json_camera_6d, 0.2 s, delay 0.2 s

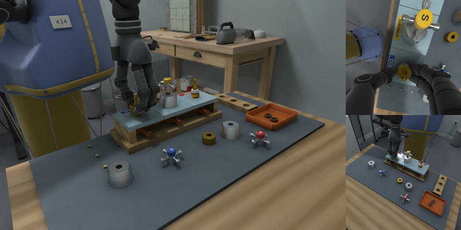R -97 -30 617, 3 90 43, 72 28 -63, 25, tips 0 -24 176, 15 22 178, -15 23 178. Camera 1165, -3 -90 -43
{"arm": {"position": [-0.097, -0.030, 0.617], "rotation": [0.691, -0.330, 0.643, 0.722, 0.279, -0.633], "gripper": 0.025, "thumb": [0.000, -0.024, 0.176], "index": [0.015, 0.022, 0.178], "middle": [-0.015, 0.023, 0.178]}}

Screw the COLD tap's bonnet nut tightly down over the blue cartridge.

{"arm": {"position": [-0.095, -0.031, 0.617], "rotation": [0.984, -0.103, 0.147, 0.177, 0.421, -0.890], "gripper": 0.010, "thumb": [0.000, -0.001, 0.167], "index": [0.015, 0.004, 0.171], "middle": [-0.015, 0.004, 0.171]}}
